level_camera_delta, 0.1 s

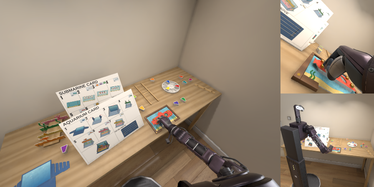R 132 691 382, -37 81 46, -39 -58 71, 0, tips 18 37 67, 15 40 105, 5 37 63, -8 33 56, -19 32 50. Base. Camera 724, 0 71 70, 100 0 0

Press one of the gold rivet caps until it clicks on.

R500509498499500499500t501501500i500501500m500500500r500500500l500500500 B500500500
